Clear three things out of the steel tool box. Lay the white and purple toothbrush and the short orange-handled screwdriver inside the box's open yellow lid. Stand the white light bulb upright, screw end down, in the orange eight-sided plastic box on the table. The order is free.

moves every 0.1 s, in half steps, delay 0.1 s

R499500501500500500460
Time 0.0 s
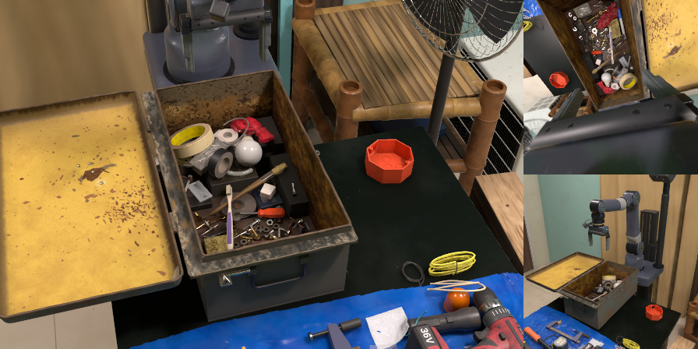C544 R484672495500600499404500473110e464613577

R500504500500498500460
R501510501500494500460
R504524501500486500460
R508540500500478500460
R510552498500470500460
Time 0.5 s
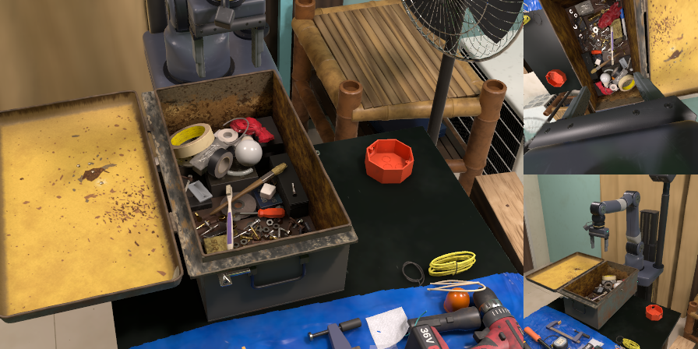C544 R484675495500600499406500466078e464613577

R511560500500466500460
R511562500500466500460
R513564498500464500467
R513562498499464499500
R511562500499464499500
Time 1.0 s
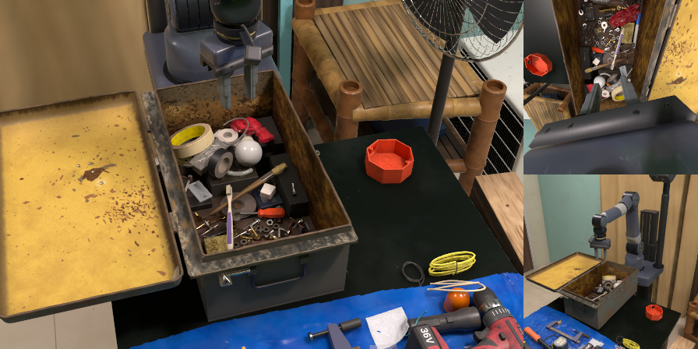C544 R488692494500600499421499438033e466614574

R511564500501464499500
R510562498500464500500
R510562498500464500500
R510562501500464500500
R510564501500466500500
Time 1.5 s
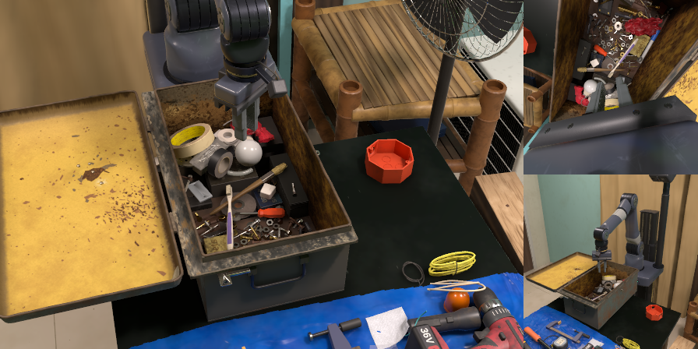C544 R491710493500600500447500415022e468616568

R508564500499466499500
R507564499499464499500
R508564500500464500500
R508564500500464500500
R507562501500464500500
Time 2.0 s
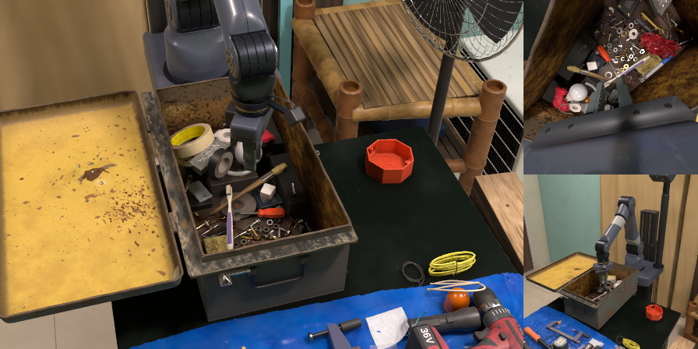C544 R494728493500600500477500403022e472619559

R506560500500466500500
R506556500500470500500
R503542500500476500500
R501526501499484499500
R501512501
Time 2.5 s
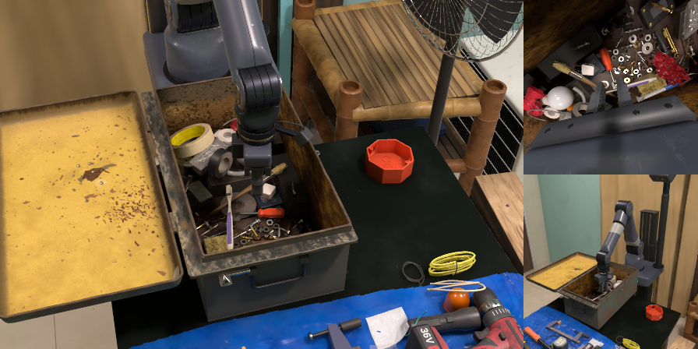C544 R495742493500600500505500400022e476624550

R499504501500498500500
R499500501
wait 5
R499498501
hold
R497498503
hold
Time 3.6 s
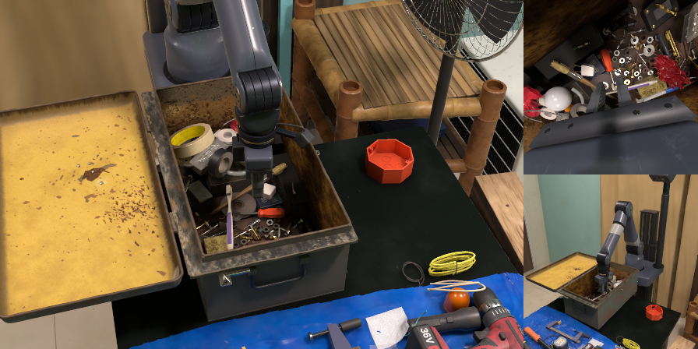C544 R496743493500600500507500400022e476625550

R497498500
R499500499
R497508500
R494518503
R489534503
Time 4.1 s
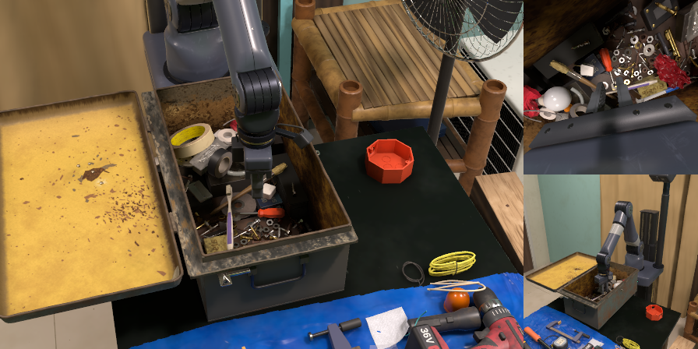C544 R495744493500600500507500400022e476625549

R487548502499502499500
R490554502
R493550501
R496540501
R496526501
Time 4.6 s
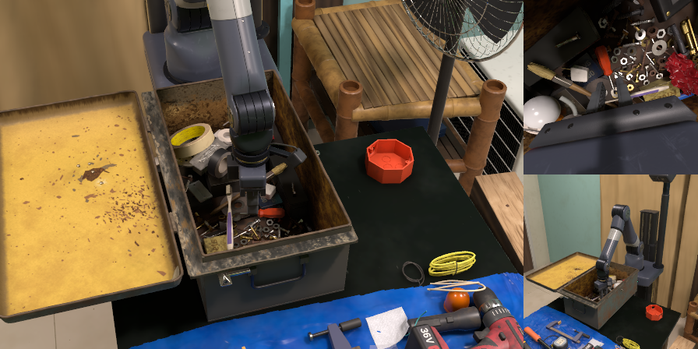C544 R493757493500600500506500400022e477631541

R499514501
R500504500
hold
R499500501500500500478
hold
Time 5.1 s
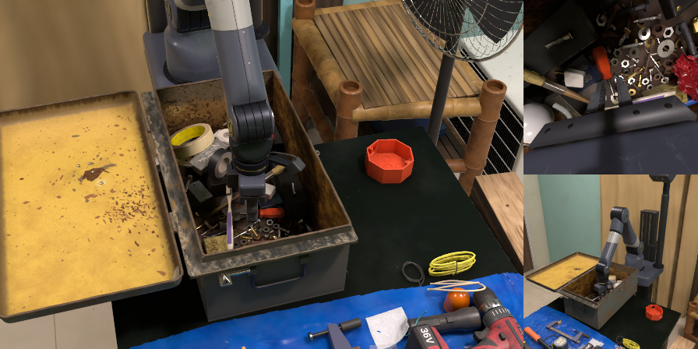C544 R493760493500600500506500400022e478632539

hold
hold
hold
R499494501
R499484501
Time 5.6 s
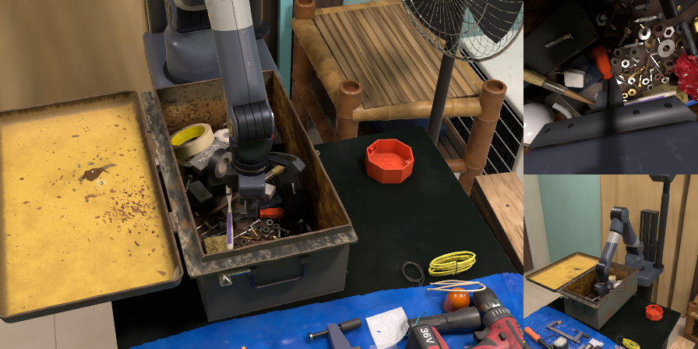C544 R493760493500600500506500400002e478632540

R499472501
R499460501
R500458500
R500466500
R499480501
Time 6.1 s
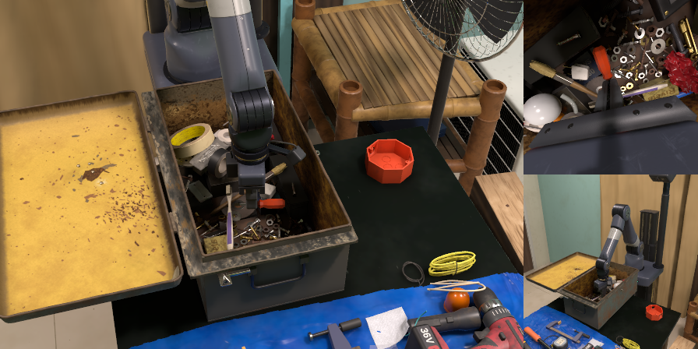C544 R493752493500600499506499400002e476628544

hold
hold
R499498501
R497488500500502500500
R496472499500506500500
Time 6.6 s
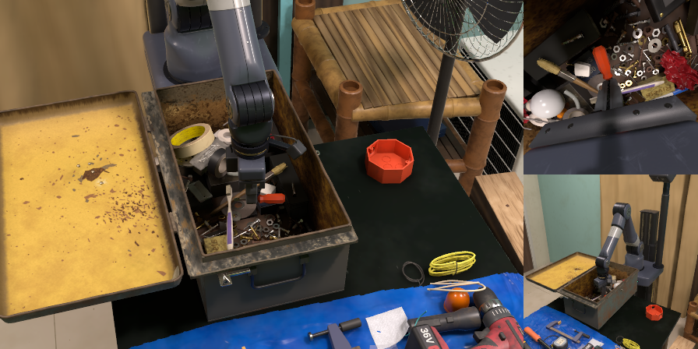C544 R493750493500600500506500400002e476627546

R491448497500510500500
R489426494500516500500
R486408494501520499500
R483400495501522499500
R473400490500524500500
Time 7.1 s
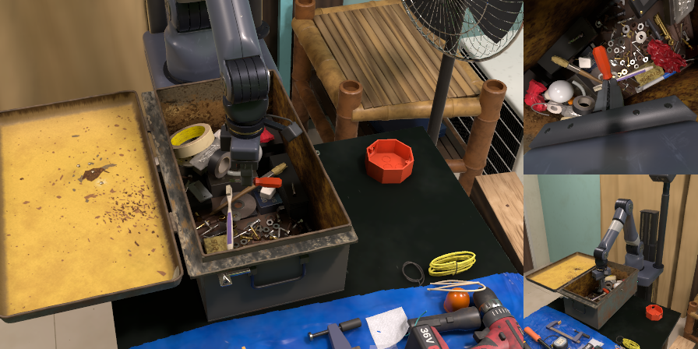C544 R490731492501600500492500400002e471620557

R460406483500526500500
R443420475500528500500
R428438468501532501500
R413462463501532501500
R406484458500530500500
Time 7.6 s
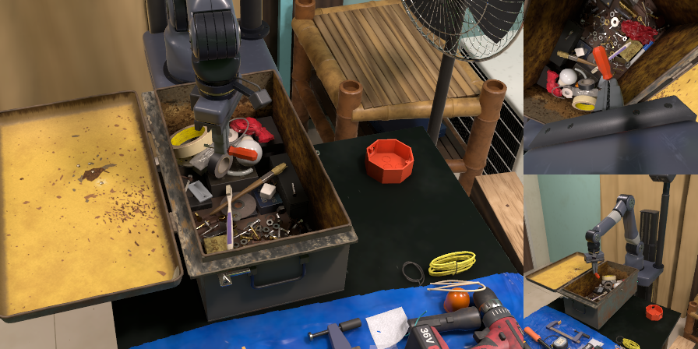C544 R476710485501600500466500406002e464618561

R403498458500528500500
R403502458499528501500
R403508458499528501500
R403514458499528501500
R413532463500528500500
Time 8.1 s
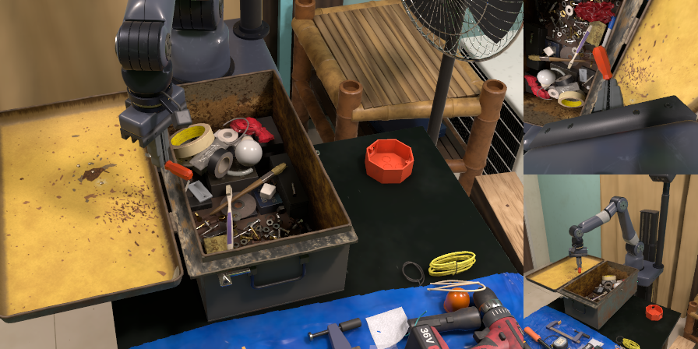C544 R452710475501600500444501417002e457621553

R425552468500526500500
R449564478499520501500
R472562489499514501500
R490550496
R497536500
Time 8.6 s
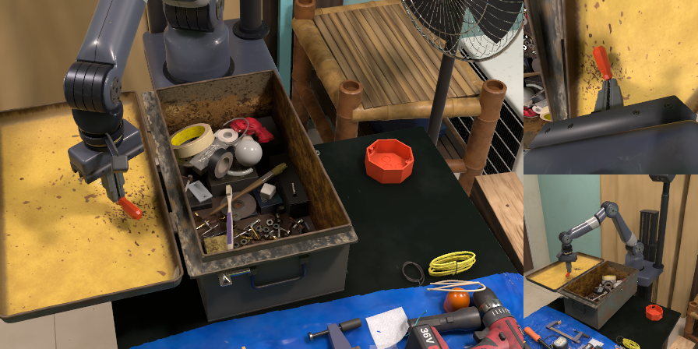C544 R435725467501600500428501431002e449630541

R501518501
R501506504500500500520
hold
hold
R500498500
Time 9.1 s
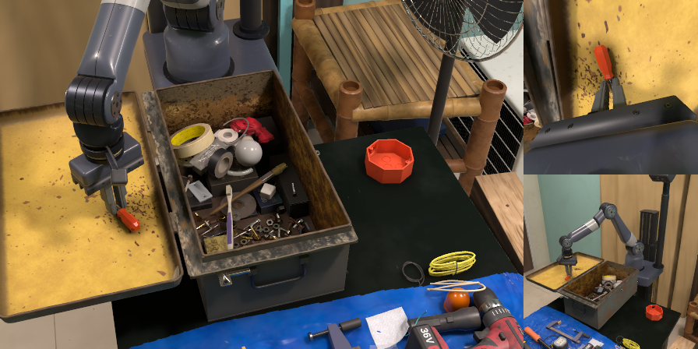C544 R435729467501600500428500431019e449630540

hold
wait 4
R501500501
hold
hold
R500498503
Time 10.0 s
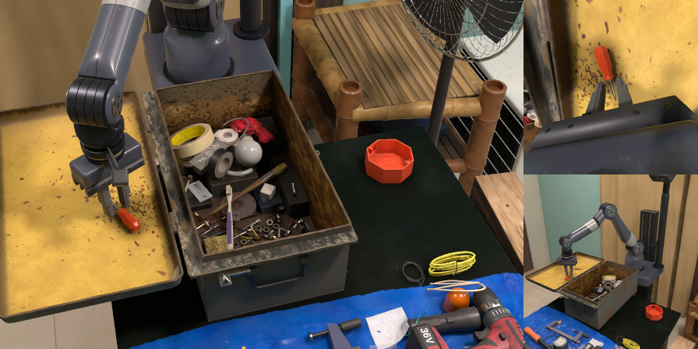C544 R435729467501600500428501431022e449630540

hold
R499496501
R499488501
R501474501500502500500
R511452508500508500500
R524434515500514500500
R548438528500522500500
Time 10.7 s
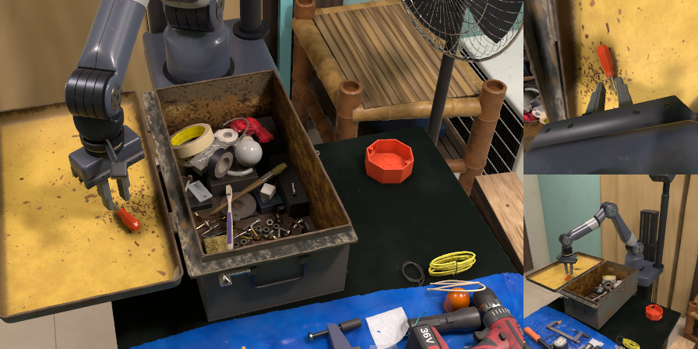C544 R436723467501600500426500433022e450628543

R571452542501530501500
R585470550501532501500
R588486550500532500500
R590502551500532500500
R588514550500532500500
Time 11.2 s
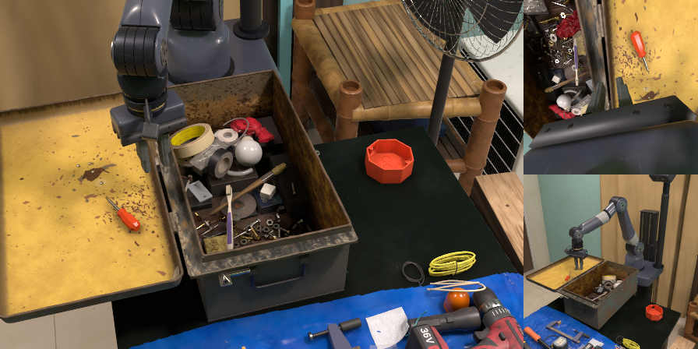C544 R457712480500600500410500457022e460619558

R581534546501532499500
R571554542501532499500
R558574535500528500500
R547584526499522499500
R536582521500518497500
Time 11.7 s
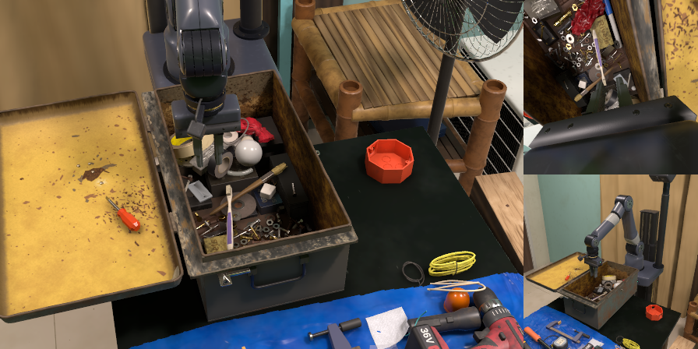C544 R477726491500600500401500484022e466619558

R526572517501516499500
R517554511500512500500
R510534507
R504514504499502499500
hold
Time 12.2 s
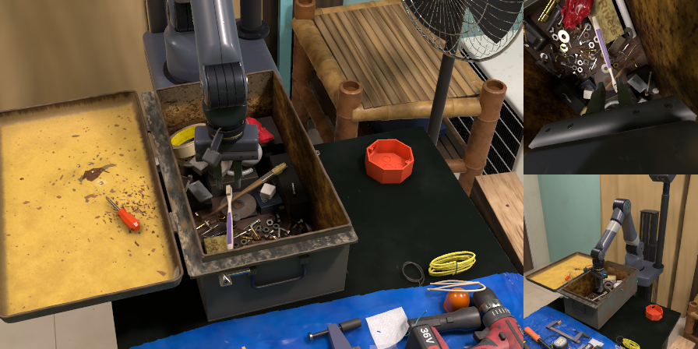C544 R482742494500600500400500494022e470623551

hold
R499498501500500500500
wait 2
R499512499
R499530499
R497550500
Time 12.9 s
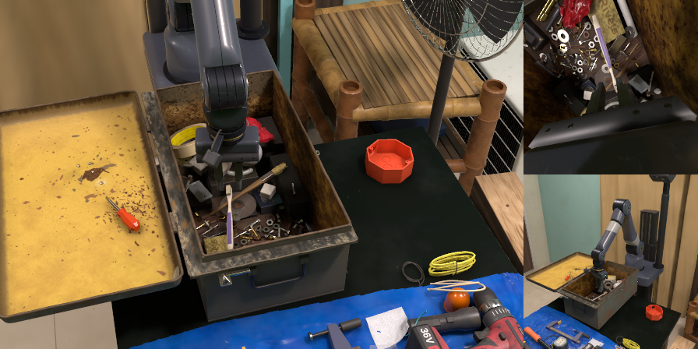C544 R482743494501600500400501495022e470623551

R497564503
R499558501
R500544500
R500522500499500501500
R499508501
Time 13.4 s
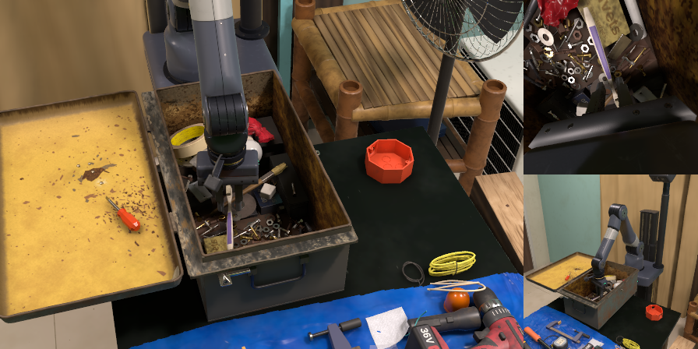C544 R482757493500600500400500495022e472629541

R499500501500500500500
hold
hold
R500500500500500500478
hold
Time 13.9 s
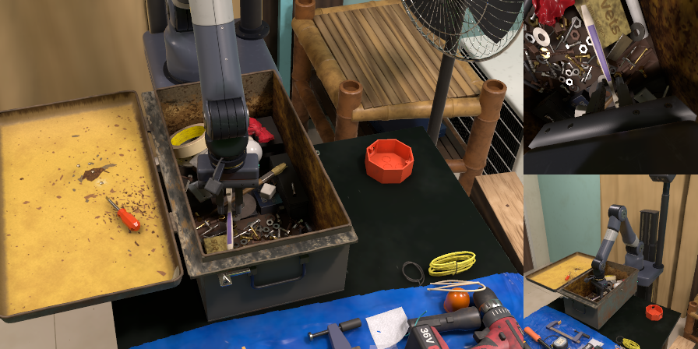C544 R482758494500600500400500495022e472630540

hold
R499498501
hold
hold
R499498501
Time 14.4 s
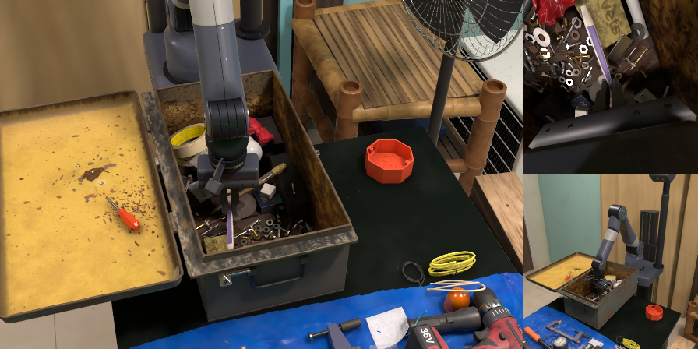C544 R482758494500600500400500495007e472630540

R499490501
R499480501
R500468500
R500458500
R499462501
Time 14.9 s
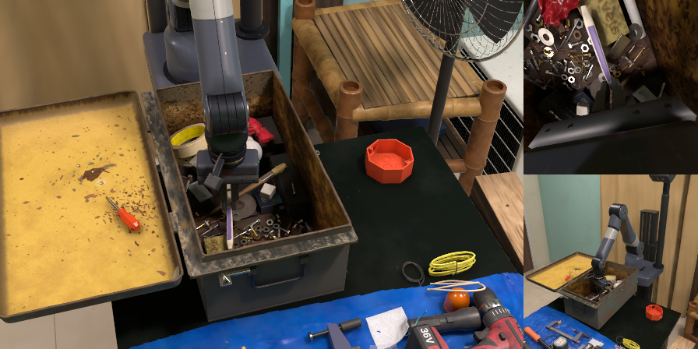C544 R482754494500600500400500495008e471628543

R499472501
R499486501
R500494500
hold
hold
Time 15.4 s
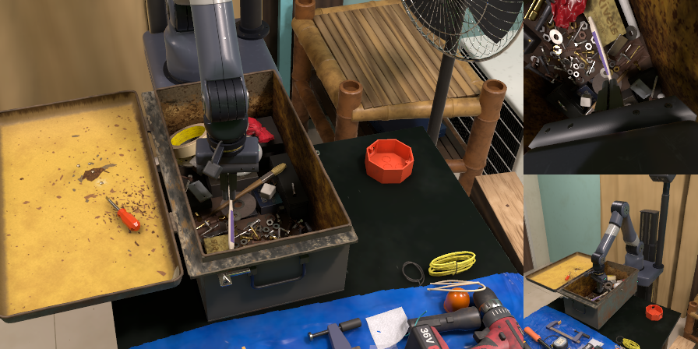C544 R482748493500600500400500495000e470625547

hold
hold
R499498501500500500522
hold
hold
hold
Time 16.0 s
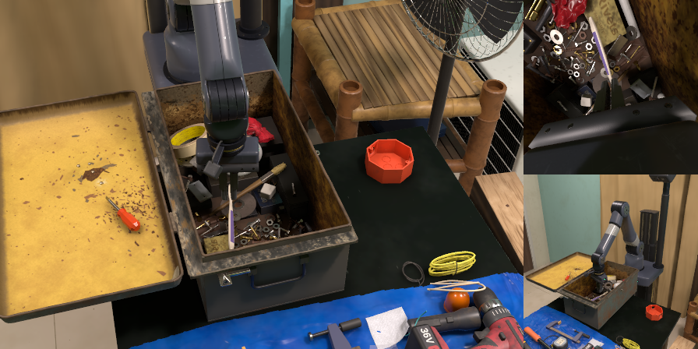C544 R482748493500600500400500495015e470625547

hold
hold
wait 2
R501508501
R501518501500502500500
R501532501
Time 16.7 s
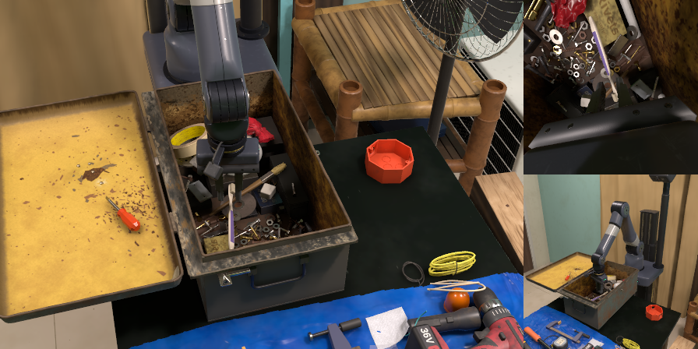C544 R482749494500600500400500495022e471626547

R501540501499502499500
R501538501
R500528503
R499516501
R500506500
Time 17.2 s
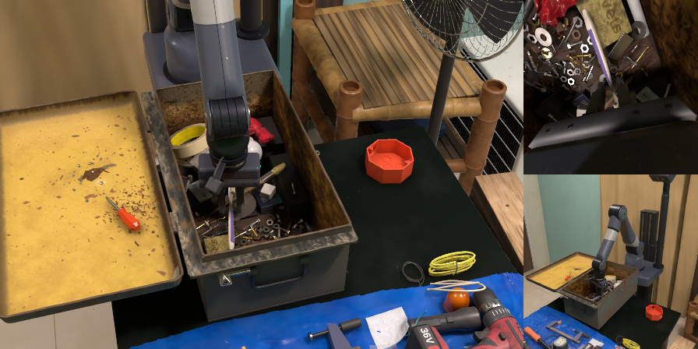C544 R483758494500600500400500496022e472630541

hold
hold
R499500501500500500478
hold
hold
hold
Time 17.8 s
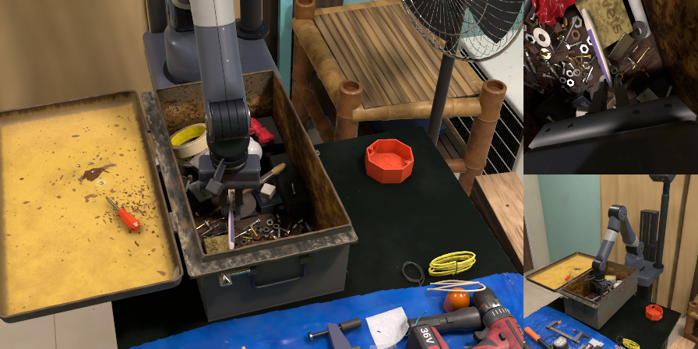C544 R483759494500600500400500496012e472630540

hold
hold
R499496501
R499490501
R499480501
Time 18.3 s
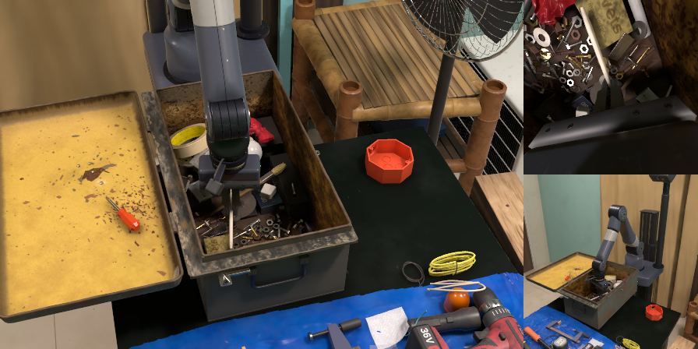C544 R483758494500600500400500496004e472630540

R500468500
R500458500
R499462501
R499472501
R500486500
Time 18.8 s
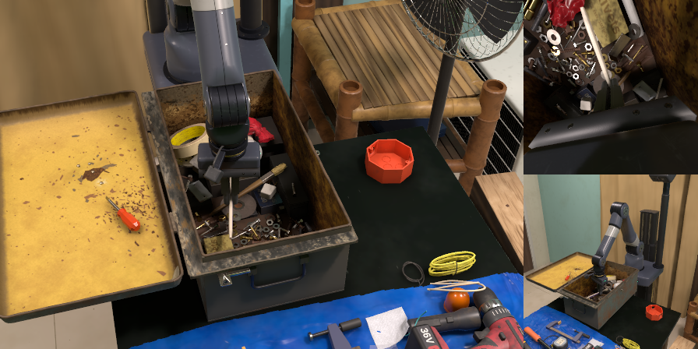C544 R483750494500600500400500496004e471626547

R500494500
hold
hold
R496488501
R492472503500496500500
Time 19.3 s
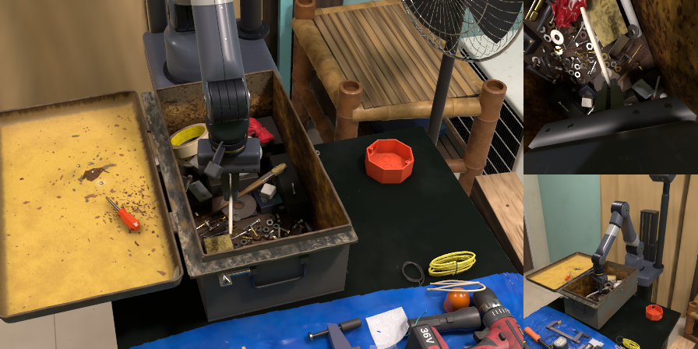C544 R483749494500600500400500496004e471625547

R483448503500492500500
R476428504500490500500
R472412506499488499500
R466406506497486500500
R453406508497482500500
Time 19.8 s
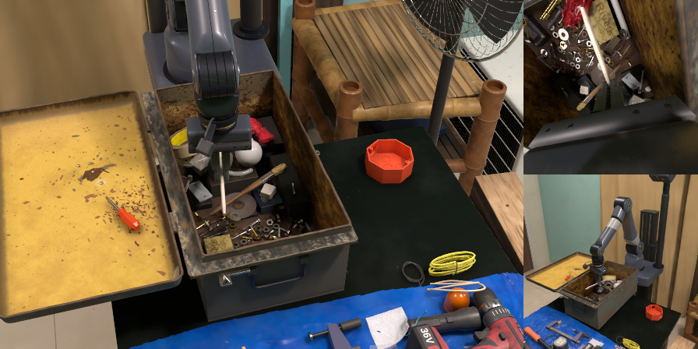C544 R478733494501600499401501489004e467619558

R444414509499480499500
R425430511499478499500
R412452515499478501500
R403472516497478500500
R398488515497478500500
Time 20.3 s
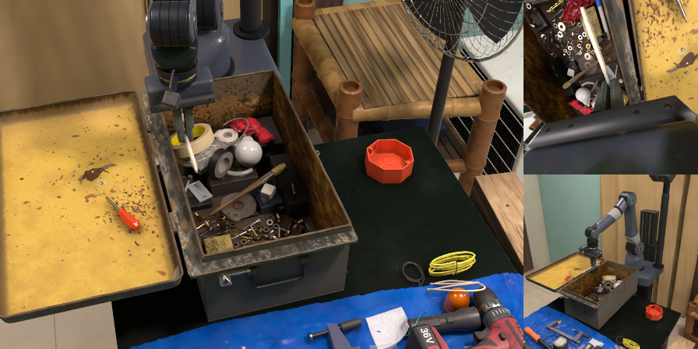C544 R461713497502600497405501470004e460614573

R395500515497478500500
R397512517499478501500
R404532515499480501500
R415550512497480500500
R441562509497484500500
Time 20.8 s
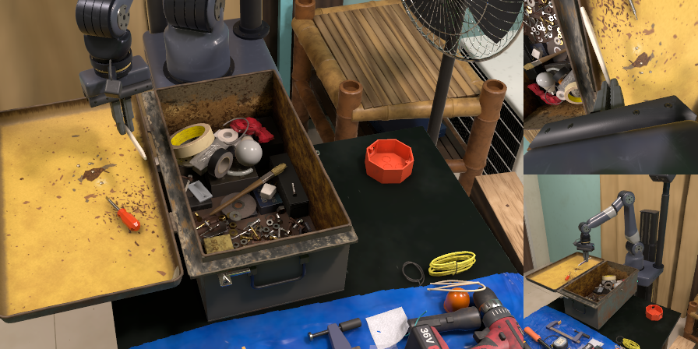C544 R431716501503600495413501450004e452615572

R466564506499490501500
R487552502
R496538501500498500500
R501520501
R501508501500500500518
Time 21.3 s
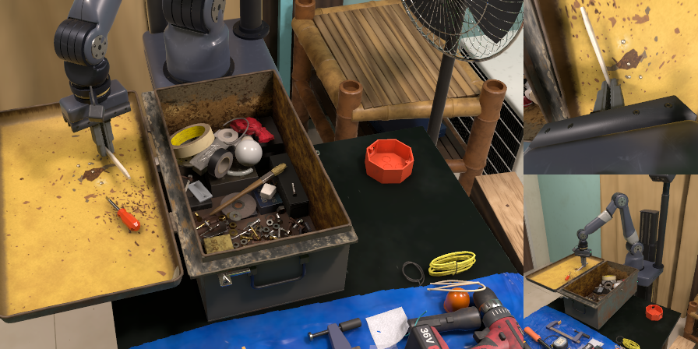C544 R425729502504600495417500444004e448617565

hold
hold
hold
hold
hold
R500486500
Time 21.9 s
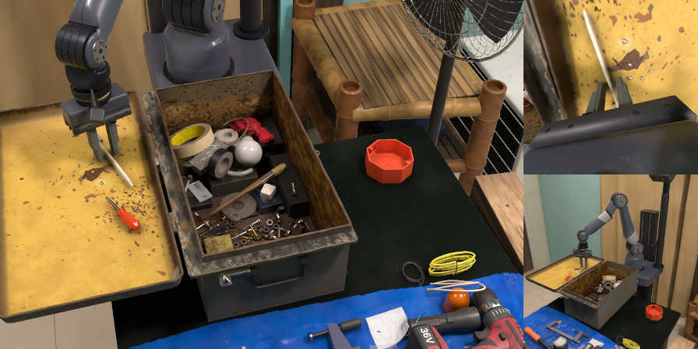C544 R425730502504600495417500444022e448617565

R501470501
R516446504506496497500
R535432507513490493535
R564436509518486493500
R589452512524484490500
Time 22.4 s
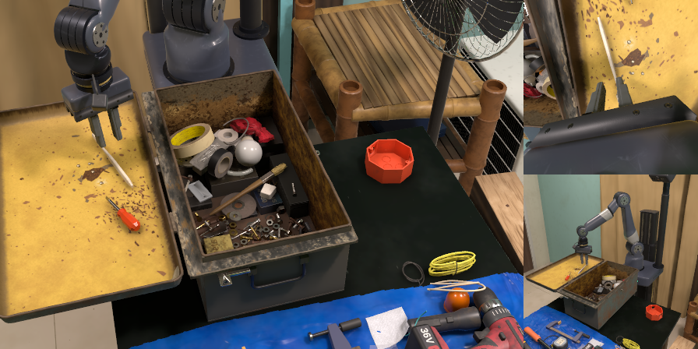C544 R428719503506600499419504441023e450615570

R603470512525482488500
R609486512525482488500
R612498514525482488500
R612506517524482487500
R608524522524482487500
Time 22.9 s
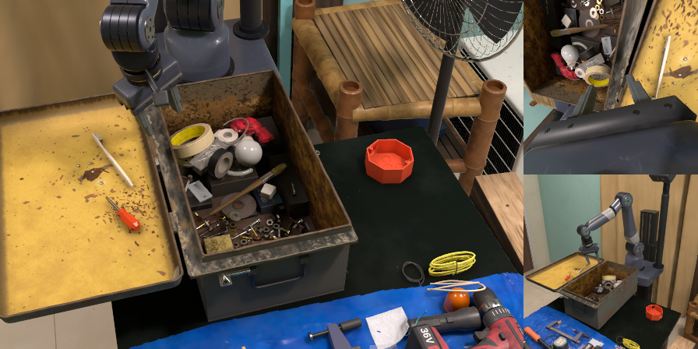C544 R455712506513597523431525432057e457616567

R599542525524482487500
R587560529523484488500
R574574530521486490500
R558578529518488490500
R544572526514490491500
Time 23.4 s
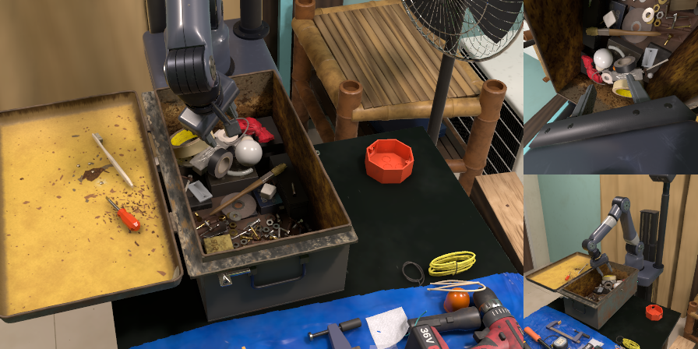C544 R481724513516588545445546430057e464621553

R531554520508494494500
R520532514506496497500
R509514508
hold
hold
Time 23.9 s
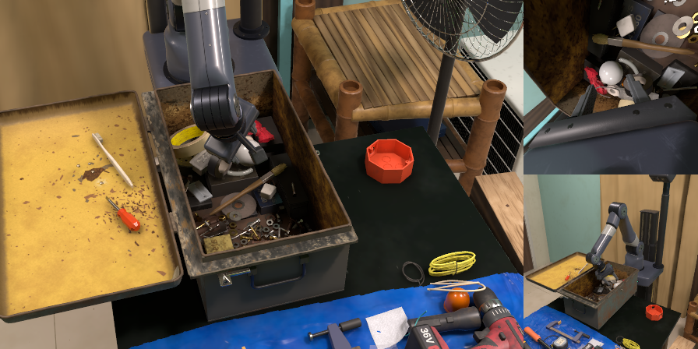C544 R488737518517583553451554431057e469627544

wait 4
R497498500
hold
hold
R500500500
hold
hold
R500506506
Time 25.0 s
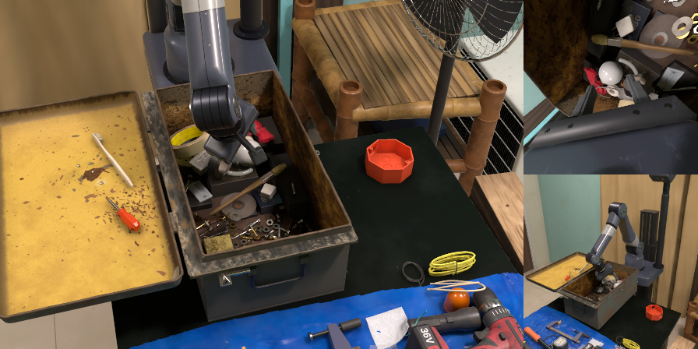C544 R488737517517583553451554431057e469627544

R502514513500502500500
R504524518
R507532524500504500500
R507534524
R506528520
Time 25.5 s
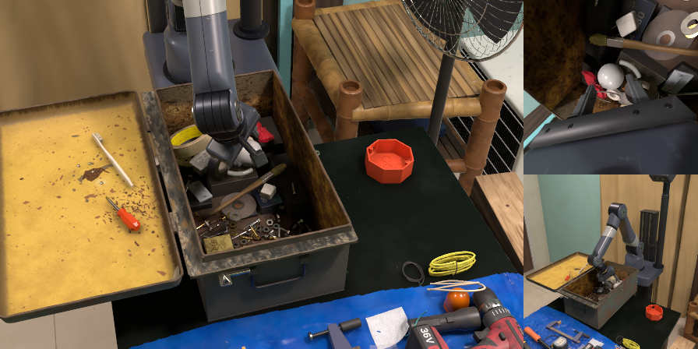C544 R490743522518583553450554432057e470629542

R504522516
R503518514
R502512510
hold
hold
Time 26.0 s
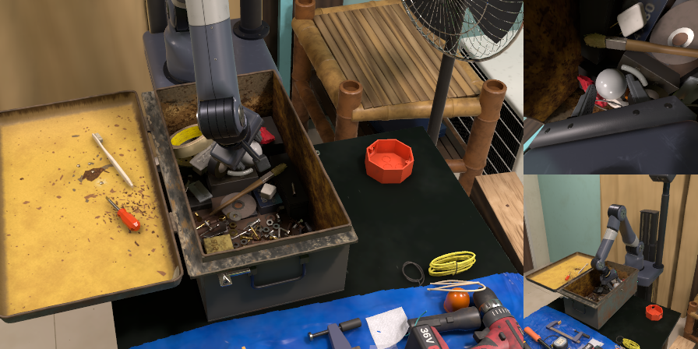C544 R491748525518583553450554432057e471630541

R499500501499500499490
hold
hold
hold
R500498500
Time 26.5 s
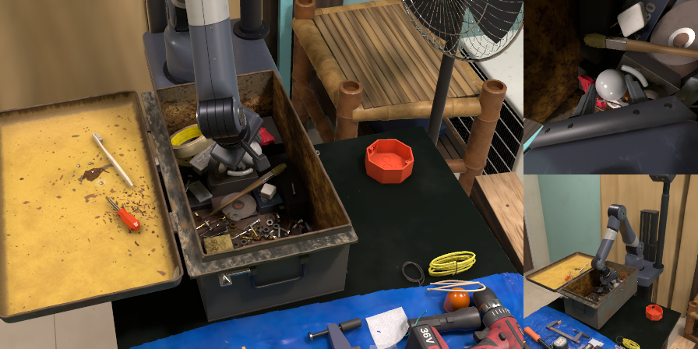C544 R491748525519583552450554432053e471630541

R501494499496500499492
R503490497490500499500
R503486494484500499500
R506484489482500499500
R505484477482500499500
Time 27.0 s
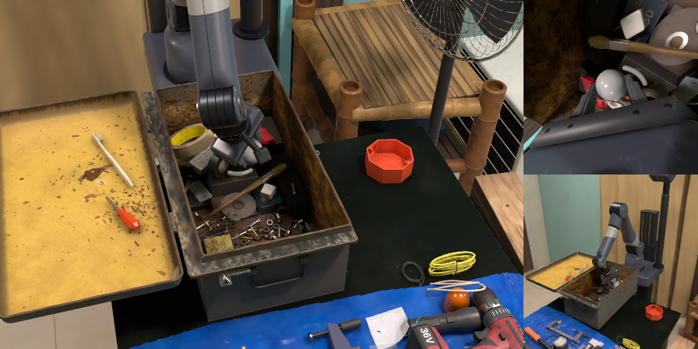C544 R492746523520588544450547427053e470626546

R505482469479500499500
R504480462476500499500
R504474459475500497500
R501466462473500496500
R501460470473500496500
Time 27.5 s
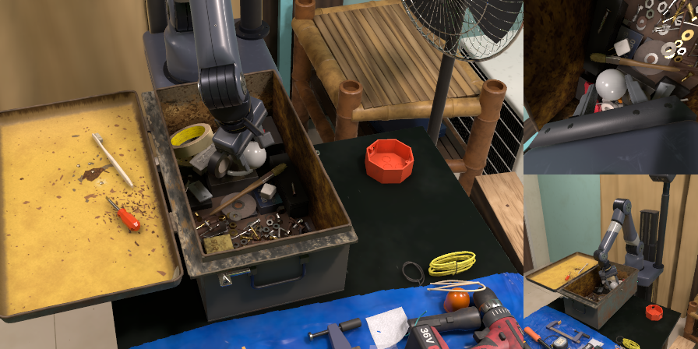C544 R493741514521594526451533419053e469622552

R500462483477500497500
R500470492484500499500
R499482499492500500500
hold
hold
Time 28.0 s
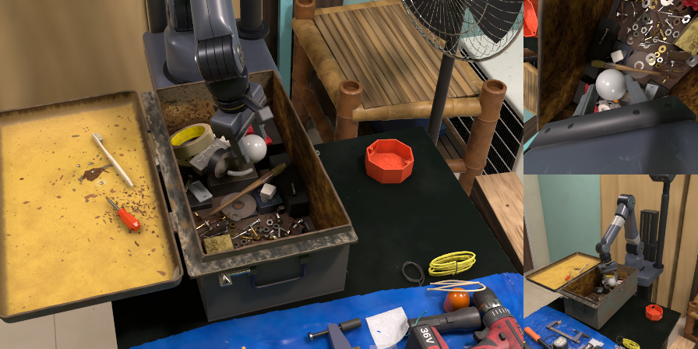C544 R493733511523597511452521415053e467617563

hold
R500488500497502500500
R503472500494502500500
R506446500489504500500
R507426499484506502500
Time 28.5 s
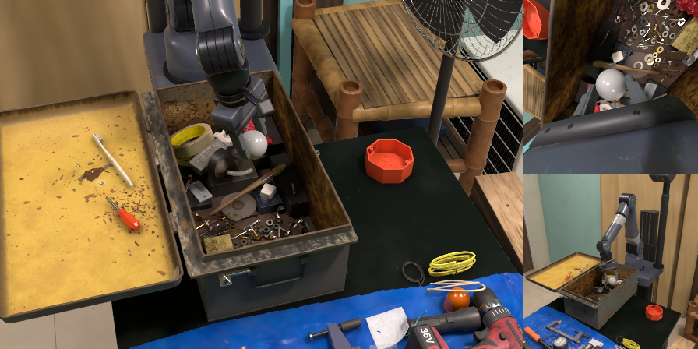C544 R494729511523597508451519415053e467616566

R514410500482508502500
R525402503479508502500
R543408508476510502500
R560422514476510502500
R577442522476508502500
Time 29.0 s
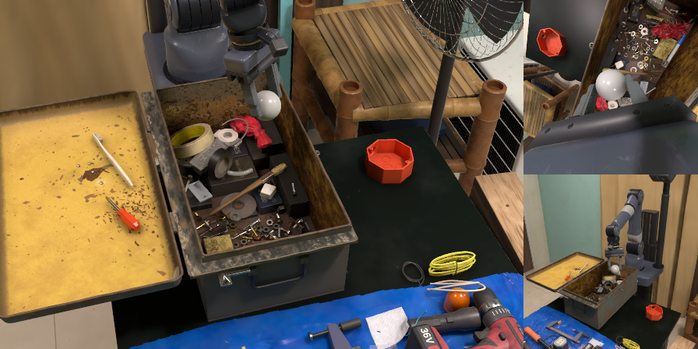C544 R501705512521597487443501418053e462612588

R589462526479508502500
R595480529483506500500
R598492529484506499500
R598496529483506500500
R598498529484506502500
